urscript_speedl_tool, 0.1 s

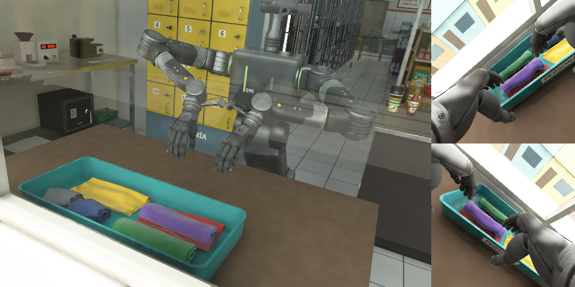R -56 476 1058, 2 99 -16, -32 -14 -94, 77, tips 15 1 124, 21 92 125, 4 93 125, -13 93 122, -28 95 107. L 78 474 989, -13 99 -8, 56 14 81, 77, tips 15 -1 124, 21 -93 126, 4 -93 125, -13 -94 121, -27 -92 108. Base. Camera 1463, 3 38 92, 100 -9 0

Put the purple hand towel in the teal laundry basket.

speedl(in_tool([-0.007, -0.091, -0.041, 0.06, -0.01, 0.01]), a=5) # right
rq_move(5) # right
set_thumb([0.000, -0.052, -0.005]) # right
set_index([0.000, 0.049, -0.005]) # right
set_middle([0.000, 0.053, 0.000]) # right
set_ring([0.000, 0.049, 0.004]) # right
set_little([0.000, 0.041, -0.020]) # right
speedl(in_tool([-0.004, 0.092, -0.040, -0.05, -0.02, 0.00]), a=5) # left
rq_move(5) # left
set_thumb([0.000, 0.048, -0.005]) # left
set_index([0.000, -0.034, 0.000]) # left
set_middle([0.000, -0.053, 0.000]) # left
set_ring([0.000, -0.057, 0.000]) # left
set_little([-0.001, -0.033, -0.016]) # left
set_base([0.000, 0.000, 0.00])
